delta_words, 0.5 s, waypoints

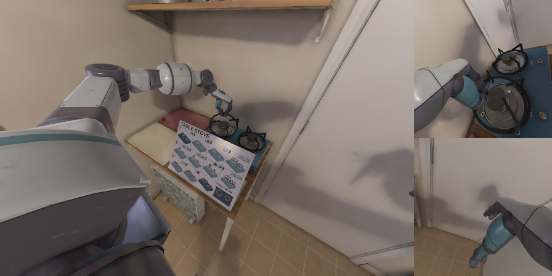R 651 443 162, 0 100 0, 71 0 71, 119, tips 21 -14 152, 30 130 154, 6 130 154. L 108 482 769, 4 100 1, -100 4 -7, 0, tips 22 -46 153, 29 -67 154, 6 -66 154. Base. Head 45 42. Camera 688, 0 67 74, 100 0 0

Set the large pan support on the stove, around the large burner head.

R right 0i500500500m500500500 L down 10 away 4 tipaway 0t500477491i500515494m501507497 B500500500
